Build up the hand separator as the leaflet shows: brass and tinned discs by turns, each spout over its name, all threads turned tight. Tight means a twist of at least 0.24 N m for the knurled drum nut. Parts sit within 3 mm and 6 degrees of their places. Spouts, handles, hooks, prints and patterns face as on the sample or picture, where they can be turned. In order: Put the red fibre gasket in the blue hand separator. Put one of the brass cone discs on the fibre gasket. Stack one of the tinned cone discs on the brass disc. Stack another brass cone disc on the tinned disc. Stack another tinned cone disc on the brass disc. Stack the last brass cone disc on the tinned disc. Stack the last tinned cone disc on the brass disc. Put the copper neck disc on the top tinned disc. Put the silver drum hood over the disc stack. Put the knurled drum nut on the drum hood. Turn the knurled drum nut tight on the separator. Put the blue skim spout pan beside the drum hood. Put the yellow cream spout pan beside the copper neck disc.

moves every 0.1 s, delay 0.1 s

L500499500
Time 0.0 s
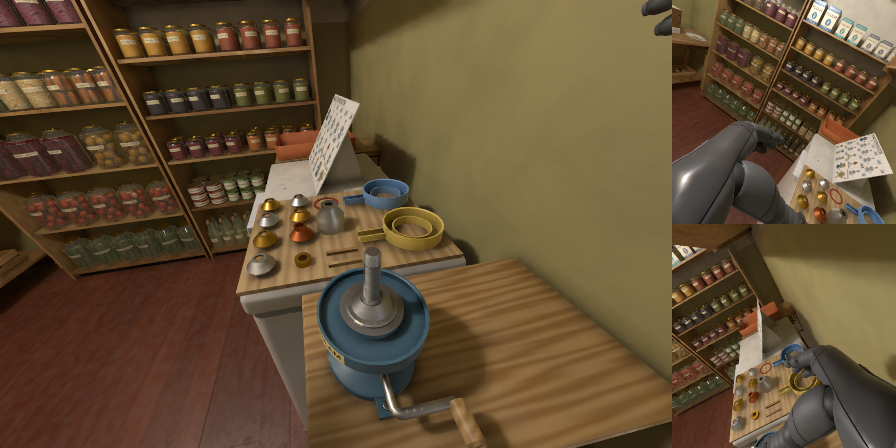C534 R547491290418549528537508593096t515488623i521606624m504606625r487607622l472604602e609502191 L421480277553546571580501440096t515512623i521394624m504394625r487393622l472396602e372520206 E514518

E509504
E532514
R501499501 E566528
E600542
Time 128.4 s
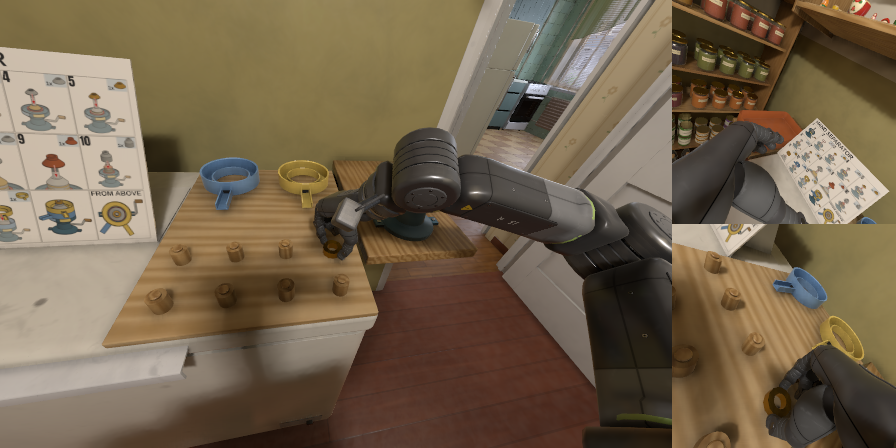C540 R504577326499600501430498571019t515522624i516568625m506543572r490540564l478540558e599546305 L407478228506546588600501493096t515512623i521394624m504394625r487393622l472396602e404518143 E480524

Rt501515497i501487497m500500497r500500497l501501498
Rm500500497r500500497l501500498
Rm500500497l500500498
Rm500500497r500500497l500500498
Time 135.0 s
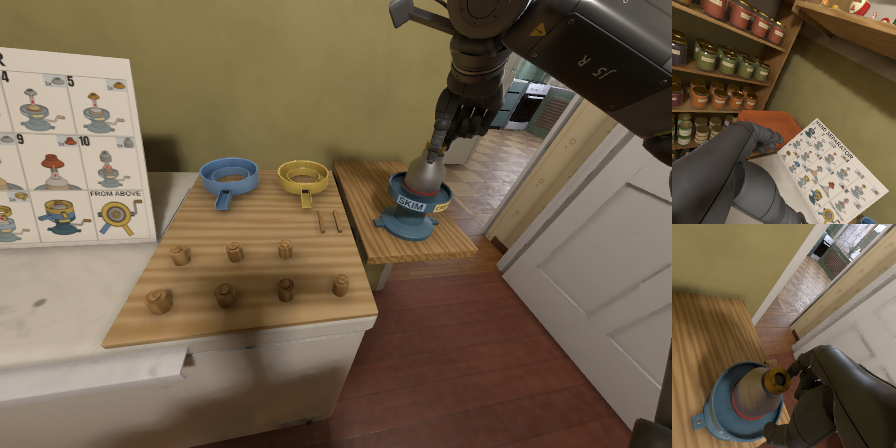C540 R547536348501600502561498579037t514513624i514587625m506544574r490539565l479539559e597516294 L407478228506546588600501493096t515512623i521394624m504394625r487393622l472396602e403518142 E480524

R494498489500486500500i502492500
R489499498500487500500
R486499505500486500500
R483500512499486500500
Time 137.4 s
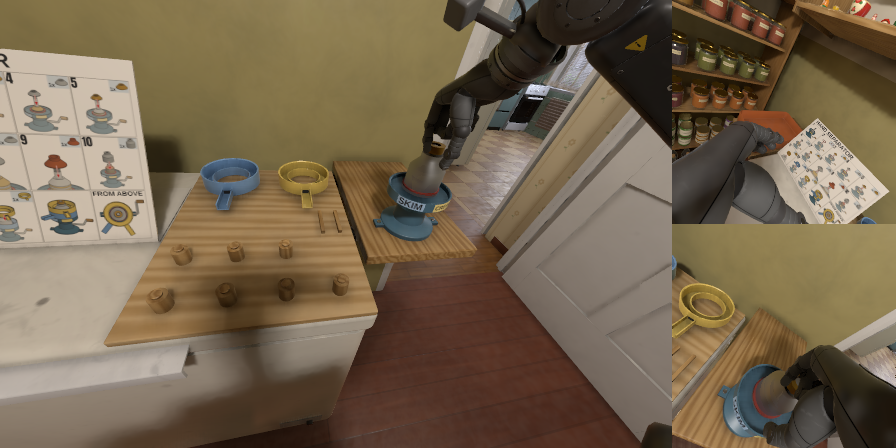C540 R544536347500600502488498599034t514513624i516580626m507544574r490540566l479539559e609525290 L407478228506546589600501493096t515512623i521394624m504394625r487393622l472396602e404519143 E480524

R512499508i500498500
R519498503i499495500
R523499498
R526499493i498494500
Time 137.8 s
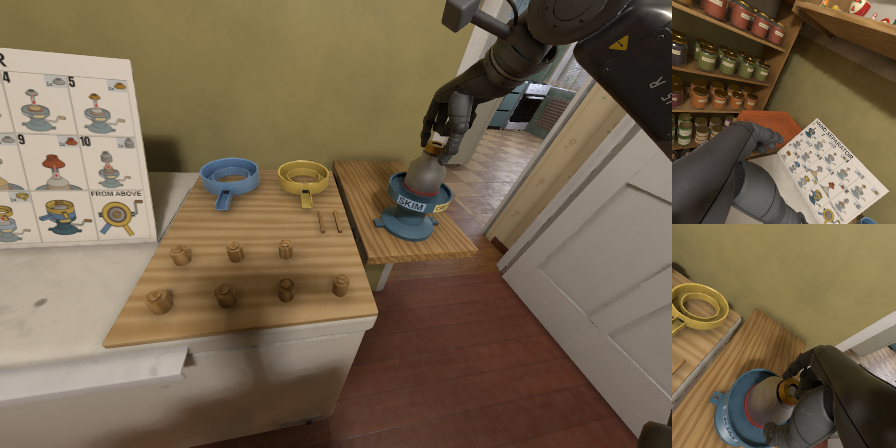C540 R546536351500600501488499599037t515513624i516586625m507544574r490540566l479539559e609525290 L407478228506546588600501493096t515512623i521394624m504394625r487393622l472396602e404518143 E480524

R524499488i498489500
R516498484i500485500
R505498483i501485500
R493499486i501492500
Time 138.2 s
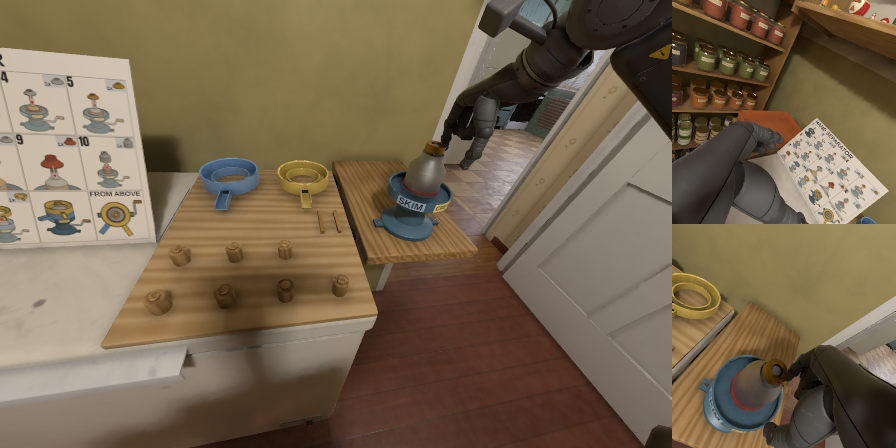C540 R555536348500600501489499599035t515513624i514581625m507544574r490540566l479539559e614529286 L407478228506546588600501493096t515512623i521394624m504394625r487393622l472396602e403518142 E480524

R484500491i501500500
R478500497i500505500
R474500503i501508500
R474500510i501511501
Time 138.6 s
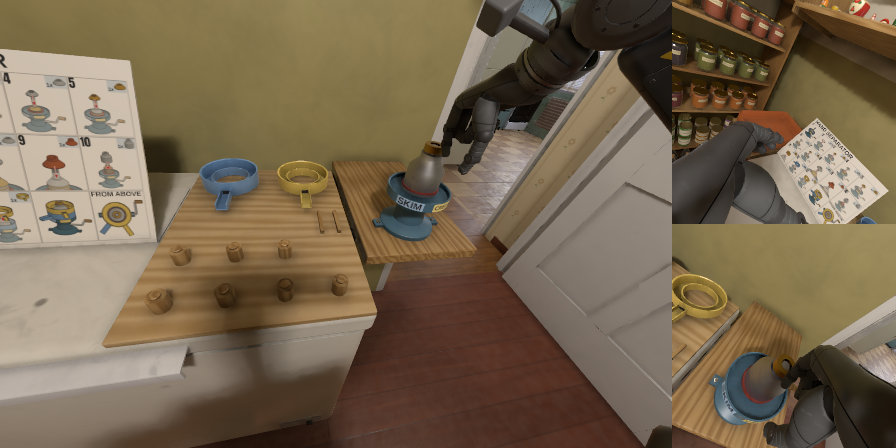C540 R551536344500600502489498599029t514513624i515571624m507544574r490540566l479539559e613528287 L407478228506546589600501493096t515512623i521394624m504394625r487393622l472396602e403519143 E480524

R479501515i501514501e486489509
R490501517i500514501
R500500515i499508500
R510500510i499498500
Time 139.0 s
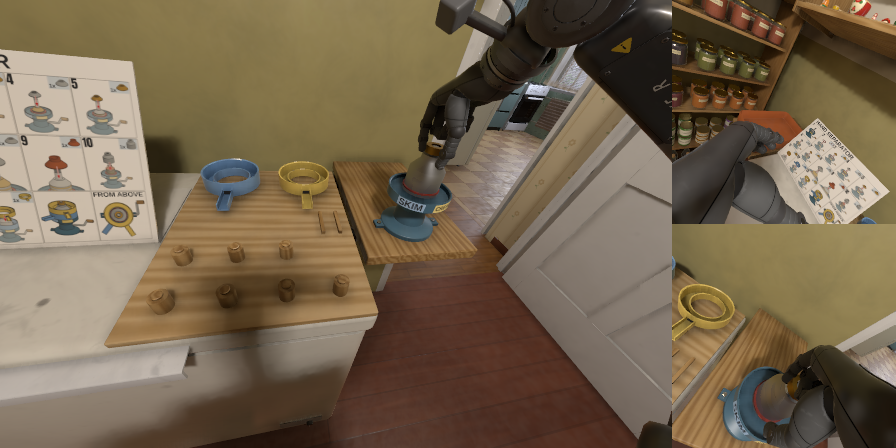C540 R543536348500600501488499599035t514513624i516583625m507544574r490540566l479539559e608525290 L407479229506546588600501493096t515512623i521394624m504394625r487393622l472396602e404519143 E480524

R515499506i499495500
R513499502
Ri499495500
Ri499493500
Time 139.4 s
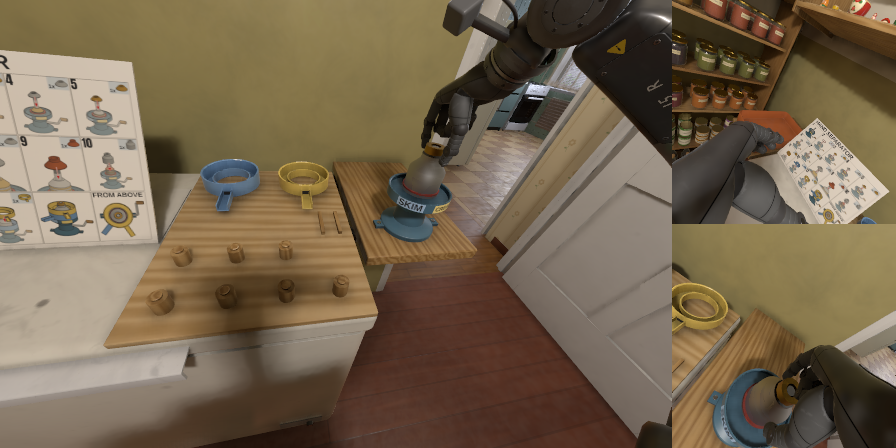C540 R547536352500600501488499599037t515513624i516586625m507544574r490540566l479539559e609526290 L407479229506546588600501493096t515512623i521394624m504394625r487393622l472396602e403519143 E480524

Ri499492500
Ri499491499
Ri499489499
Ri499488499
hold
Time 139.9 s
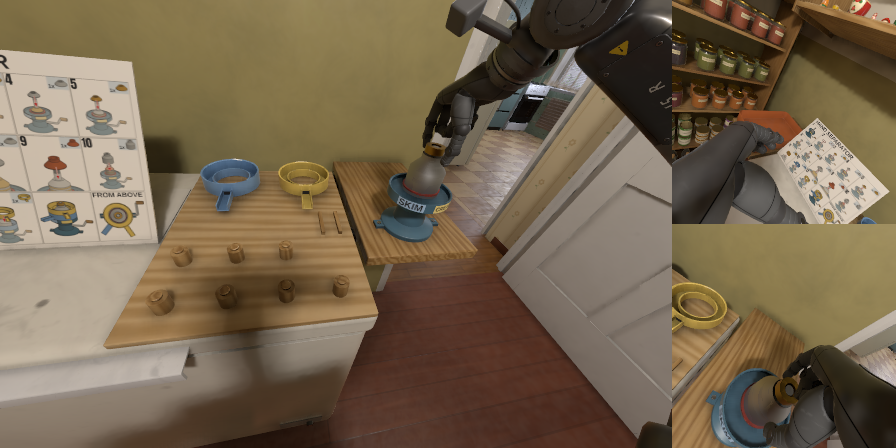C540 R547537352500600501488499599037t515513624i516585625m507544574r490540566l479539559e610526290 L407479229506546588600501493096t515512623i521394624m504394625r487393622l472396602e403519142 E480524

R507499496i498487499
R516499494i498486499
R523499490
R523499486i500482499
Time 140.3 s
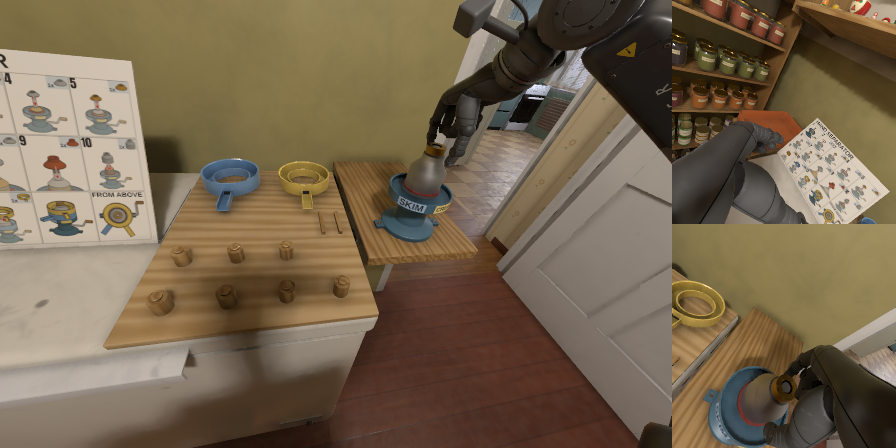C540 R552537351500600501489499599038t515513624i512587625m507544574r490540566l479539559e612528288 L407479229506546588600501493096t515512623i521394624m504394625r487393622l472396602e404519142 E480524

R514498482i502480499
R503498483i502485499
R493499488i501502501
R485500492i500510501
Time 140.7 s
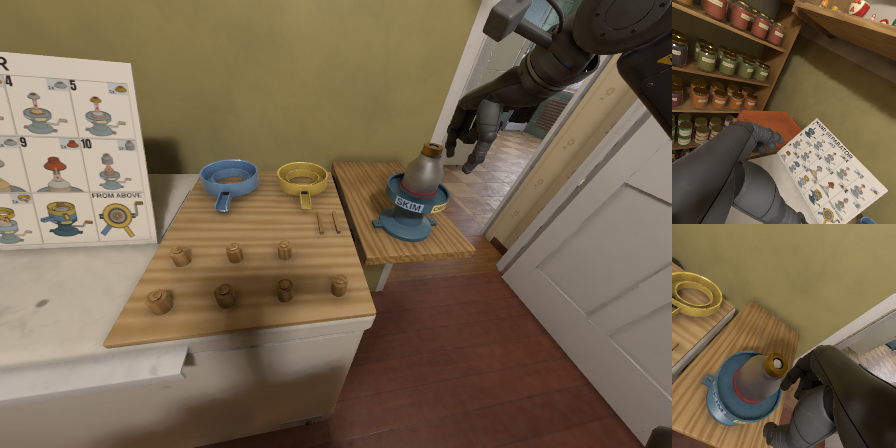C540 R554537346500600502488498599028t514513624i515568624m507544574r490540566l479539559e614530286 L407479229506546589600501493096t515512623i521394624m504394625r487393622l472396602e403519143 E480524

R480499496i500511501
R476499501i500509500
R475499508i501511501
R478500514i501513501e486490509
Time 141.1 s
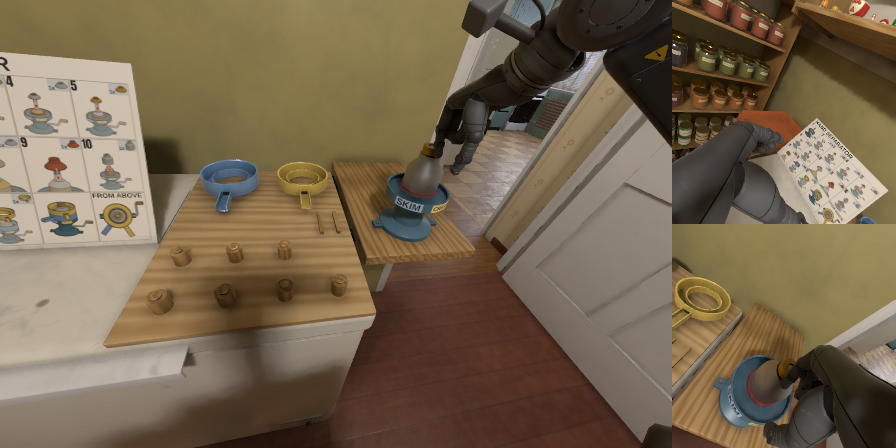C540 R547536345500600501489499599029t514513624i515571624m507544574r490540566l479539559e612528288 L407479229506546589600501493096t515512623i521394624m504394625r487393622l472396602e403519143 E480524

R487501517i500514501e489493507
R497501516i499512500e494497504
R506499511i499500500e499500501
R513499506i500496500
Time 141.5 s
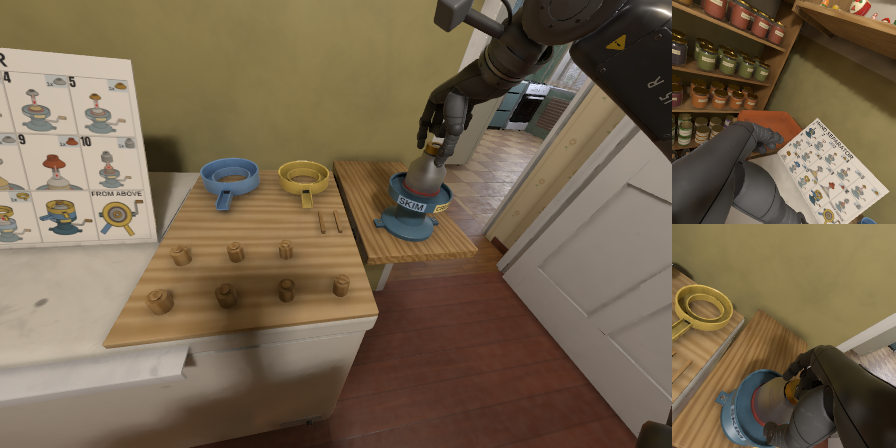C540 R544536350500600501489499599037t514513624i515586625m507544574r490540566l479539559e608525290 L407478228506546588600501493096t515512623i521394624m504394625r487393622l472396602e403518142 E480524

R519498502i500494500
R523499497
R526499493i498493499
R524499487i498488500
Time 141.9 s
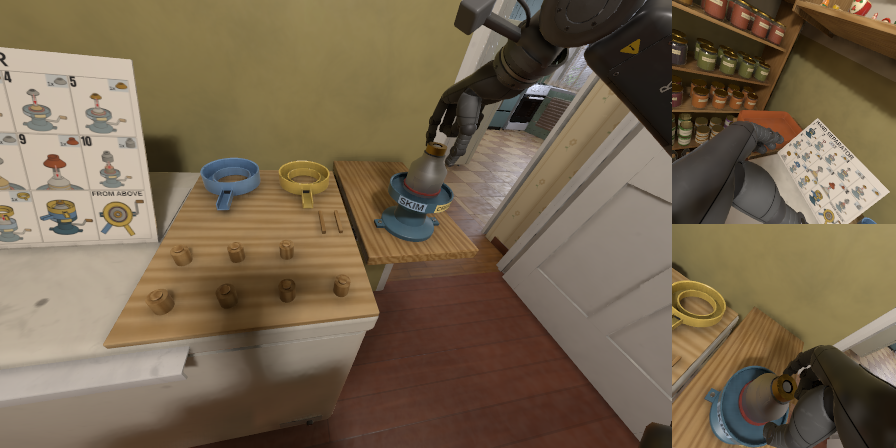C540 R550536351500600501488499599039t515513624i516591625m507544574r490540566l479539559e611526289 L407478228506546588600501493096t515512623i521394624m504394625r487393622l472396602e404518142 E480524

R515498484i499484500
R504498483i501486500
R493499487i501493499
R485500491i501501500
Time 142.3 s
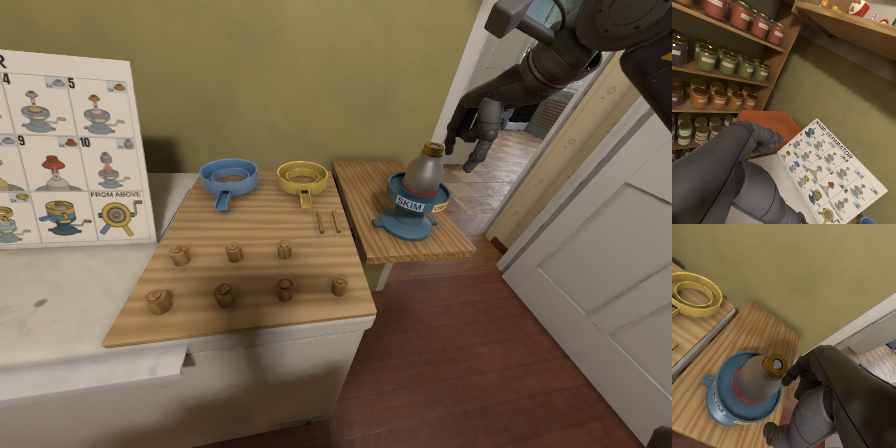C540 R555536346500600502489498599032t515513624i515575625m507544574r490540566l479539559e614529286 L407478228506546589600501493096t515512623i521394624m504394625r487393622l472396602e403519143 E480524

R480500497i500505500
R477500502i500507501
R475500508i501510501
R478501513i501512501
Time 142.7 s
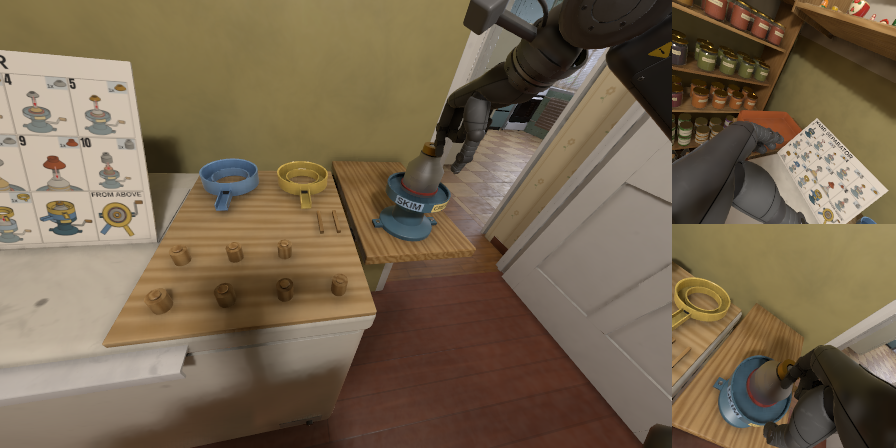C540 R547536345500600502489498599030t514513624i515572624m507544574r490540566l479539559e612528288 L407478228506546589600501493096t515512623i521394624m504394625r487393622l472396602e403519143 E480524

R486501517i500513501e489492507
R497501516i499511500
R506499511i499500500
R514499506i500496500
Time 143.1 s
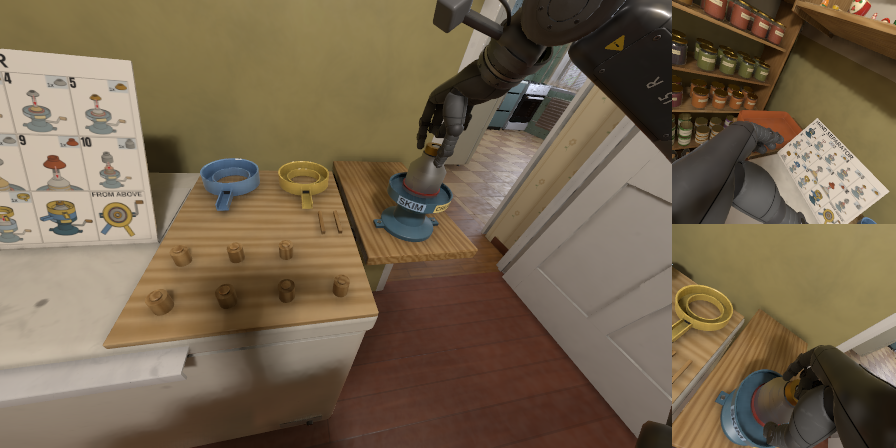C540 R543536350500600501489499599037t514513624i515586625m507544574r490540566l479539559e608524290 L407478229506546588600501493096t515512623i521394624m504394625r487393622l472396602e403519142 E480524

R519499502i500495500
R524499498i500496500
R525499493i498493500
R523499487i498488500
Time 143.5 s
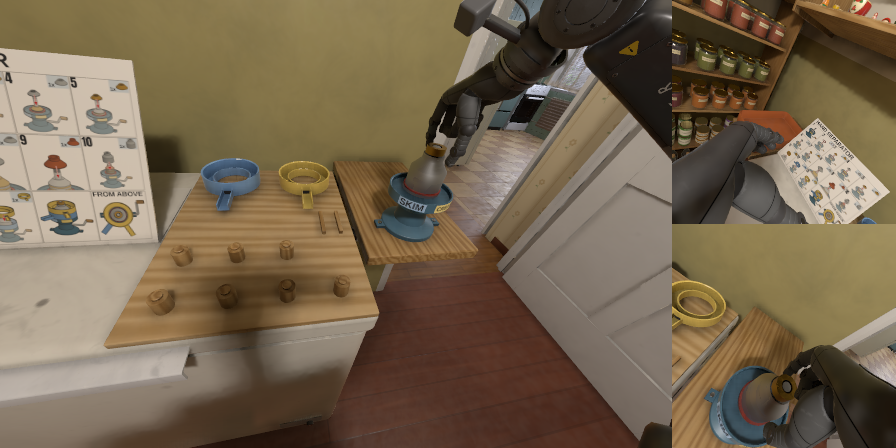C540 R550536351500600501488499599039t515513624i516590625m507544574r490540566l479539559e611527289 L407479229506546588600501493096t515512623i521394624m504394625r487393622l472396602e404519142 E480524

R515499483i499485500
R505498483i501485500
R493499487
R485499491i500501500
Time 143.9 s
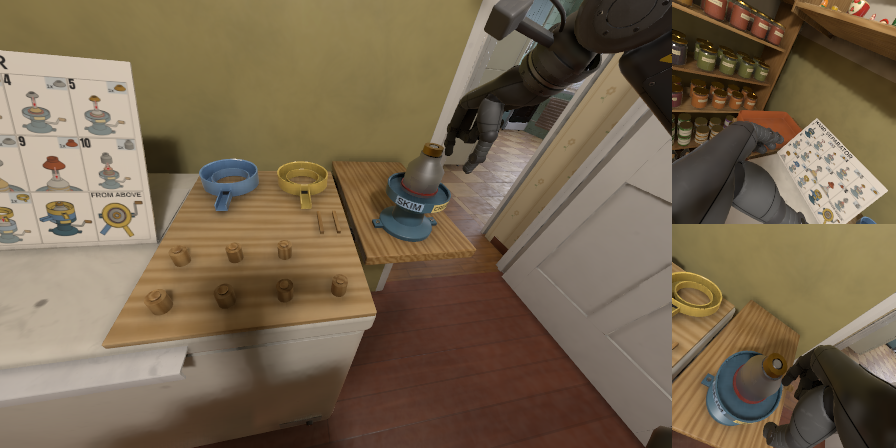C540 R555536346500600502489498599032t515513624i515575625m507544574r490540566l479539559e614530286 L407478228506546589600501493096t515512623i521394624m504394625r487393622l472396602e403519143 E480524

R480500496i500505500
R477499502i501507500
R475500508i501509500
R478500514i501511501e486489509
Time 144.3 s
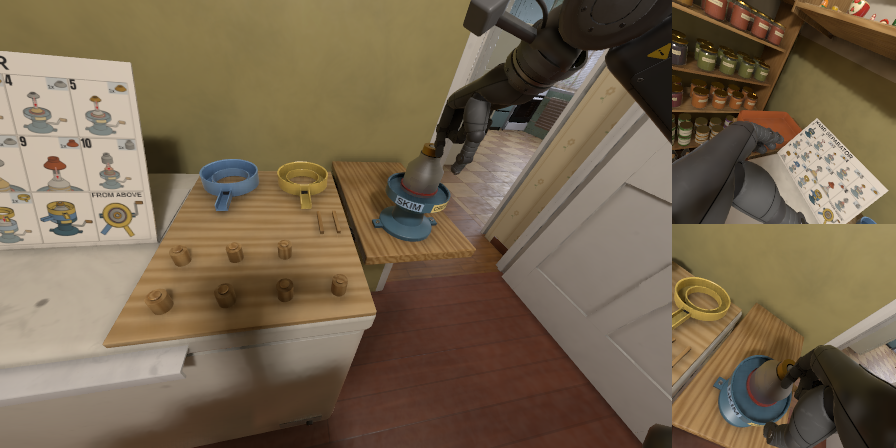C540 R547536345500600502489498599030t514513624i515572624m507544574r490540566l479539559e612528288 L407478229506546589600501493096t515512623i521394624m504394625r487393622l472396602e403519143 E480524

R486501516i500513501
R496500516i500512501
R506500512i500501500
R514499507i499496500
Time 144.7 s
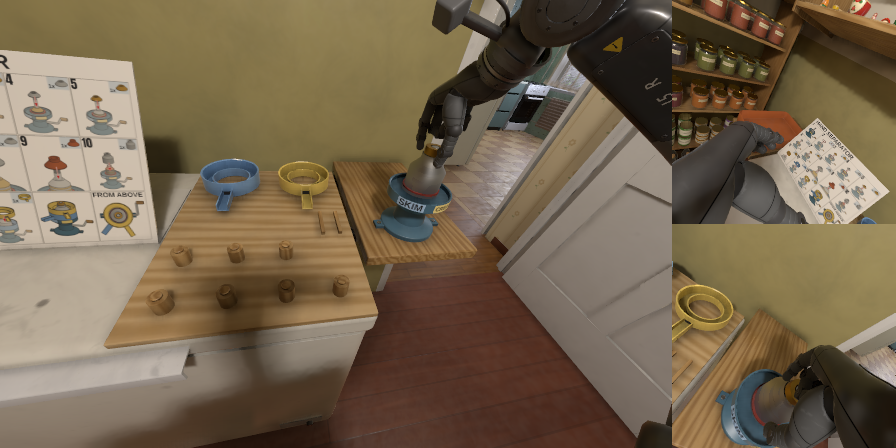C540 R544537350500600501489499599036t514513624i516585626m507544574r490540566l479539559e608525291 L407479229506546588600501493096t515512623i521394624m504394625r487393622l472396602e403519143 E480524

R515499503
Ri499496500
Ri499494499
Ri499492499
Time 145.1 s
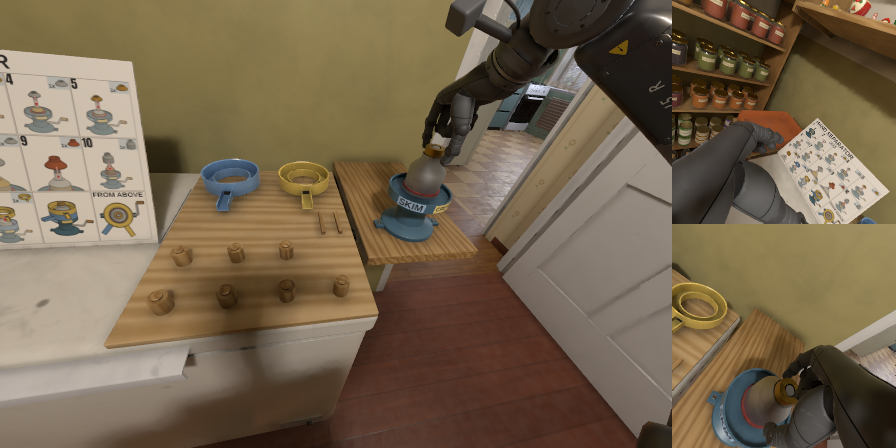C540 R547536351500600501488499599037t515513624i516586626m507544574r490540566l479539559e609526290 L407479229506546588600501493096t515512623i521394624m504394625r487393622l472396602e404519143 E480524

Ri498491499
R504499497
R512499495i498490500
R521499492i499489500
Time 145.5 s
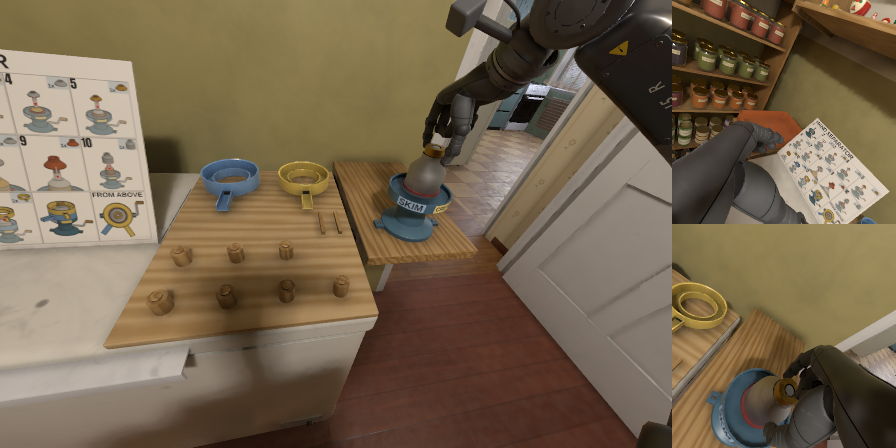C540 R547537351500600501488499599037t515513624i515586625m507544574r490540566l479539559e610526290 L407479229506546588600501493096t515512623i521394624m504394625r487393622l472396602e404519142 E480524

R524499488i499486500
R519498485i500481500
R508498483i502482499
R498498485i502491499
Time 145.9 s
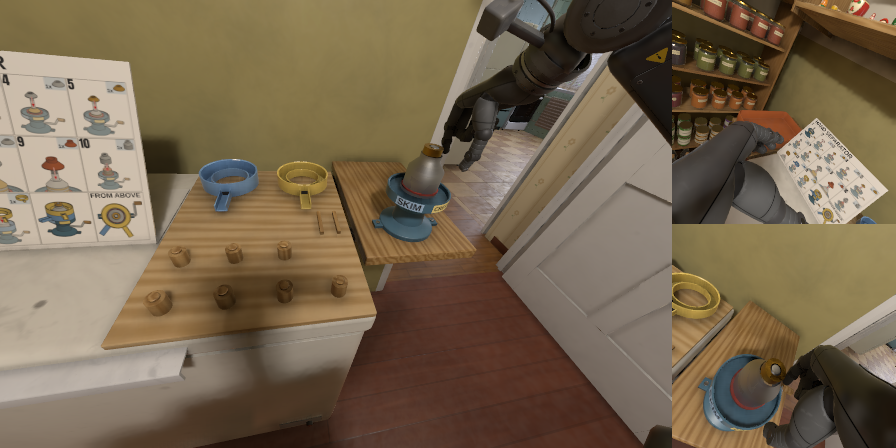C540 R554537348500600501489499599032t515513624i514575625m507544574r490540566l479539559e613529287 L407478228506546589600501493096t515512623i521394624m504394625r487393622l472396602e403519143 E480524

R489500489i501505500
R483500494i500509501
R478500499
R476499504i500508501
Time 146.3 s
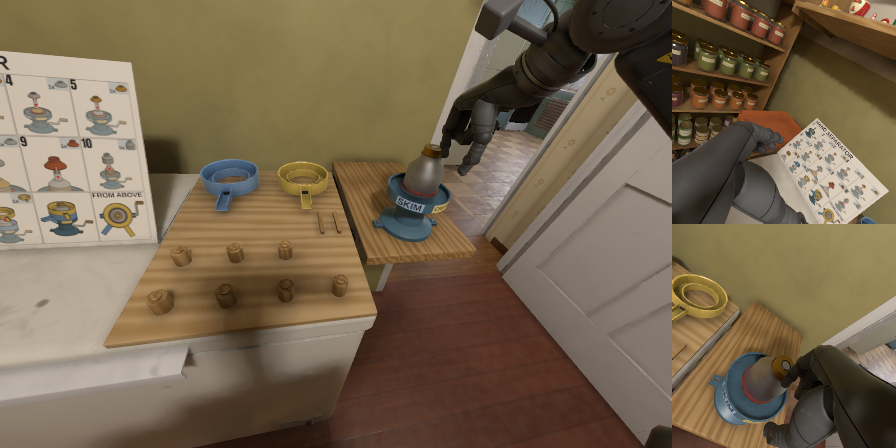C540 R551537344500600501489499599030t514513624i515573625m507544574r490540566l479539559e614529287 L407479229506546589600501493096t515512623i521394624m504394625r487393622l472396602e403519143 E480524

R476500511i501510501e486489509
R482501516i500512501
R492500517i500513500
R501500514i500506500
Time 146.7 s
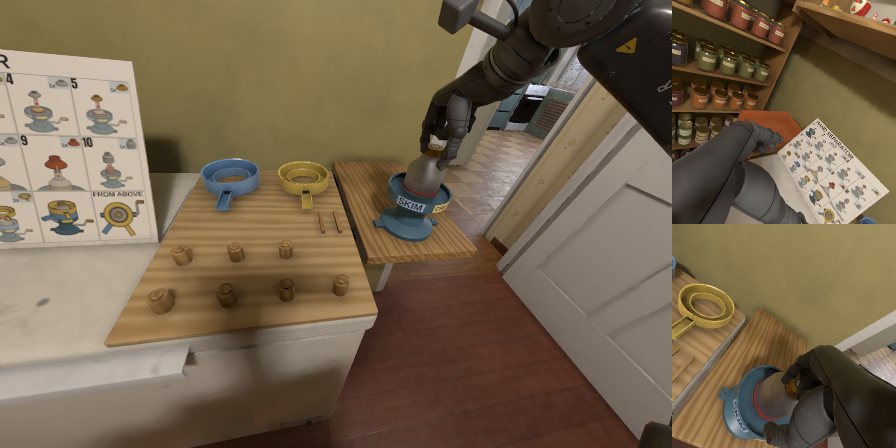C540 R543536348500600501489499599035t514513624i515582626m507544574r490540566l479539559e609525290 L407479229506546588600501493096t515512623i521394624m504394625r487393622l472396602e403519143 E480524

R510499509i500498500
R516499504i500496500
R522499499i500496500
R525499495i499495500
